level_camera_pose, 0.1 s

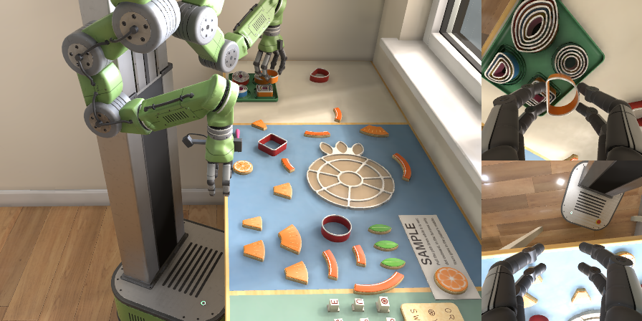R -38 757 924, 0 100 0, 5 0 100, 53, tips 18 -34 146, 18 35 146, -18 35 146, -18 -35 147. L 120 756 1563, 2 100 1, 72 -2 70, 46, tips 19 31 146, 18 -31 146, -18 -31 147, -18 31 146. Base. Camera 825, 1 60 80, 100 -2 0
R490689481500600500505500600053t500500500i500500500m500500500r500500500 L530689641502600501572498570046t500500500i500500500m500500500r500500500 B500500500

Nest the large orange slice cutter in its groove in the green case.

Rm500499500 L518689634500600500586500551043t500499500i500502500m500502500r500497500
